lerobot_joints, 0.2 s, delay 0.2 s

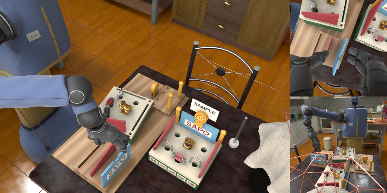R joints 119 48 -114 93 -72 30 122, 824 -301 206, 3 31 -95, 96 27 11, 58, tips 0 -41 177, 15 39 178, -15 40 178. Torso joints 563. Base. Camera 1229 -756 1139, -34 58 -74, 84 54 3
{"j1.pos": 119.1, "j2.pos": 47.6, "j3.pos": -113.5, "j4.pos": 93.3, "j5.pos": -72.4, "j6.pos": 30.2, "j7.pos": 122.0, "grip.pos": 38, "thumb_x.pos": 0.0, "thumb_y.pos": -41.1, "thumb_z.pos": 176.5, "index_x.pos": 15.2, "index_y.pos": 39.4, "index_z.pos": 178.0, "middle_x.pos": -15.2, "middle_y.pos": 39.7, "middle_z.pos": 177.9, "t1.pos": 563.2, "forward.pos": 0.0, "left.pos": 0.0, "turn_left.pos": 0.0}

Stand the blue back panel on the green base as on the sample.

{"j1.pos": 115.6, "j2.pos": 50.2, "j3.pos": -113.5, "j4.pos": 89.2, "j5.pos": -70.6, "j6.pos": 30.6, "j7.pos": 130.7, "grip.pos": 39, "thumb_x.pos": 0.0, "thumb_y.pos": -42.2, "thumb_z.pos": 176.6, "index_x.pos": 15.2, "index_y.pos": 40.4, "index_z.pos": 177.9, "middle_x.pos": -15.2, "middle_y.pos": 40.9, "middle_z.pos": 177.9, "t1.pos": 562.9, "forward.pos": 0.1, "left.pos": -0.1, "turn_left.pos": 0.0}
